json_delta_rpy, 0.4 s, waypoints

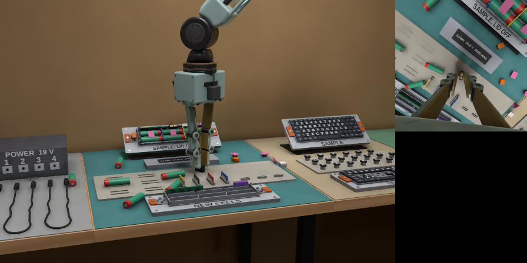R 726 -440 45, 0 0 -100, -86 -50 0, 22. Base. Camera 1064 738 421, -26 -93 -24, -96 27 0

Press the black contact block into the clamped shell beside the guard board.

{"arm": {"position": {"x": 0.0, "y": 0.0, "z": -7.0}, "rotation": {"roll": -0.1, "pitch": -0.1, "yaw": 0.0}}, "base": {"forward": 0.1, "left": 0.0, "turn_left": 0.0}}
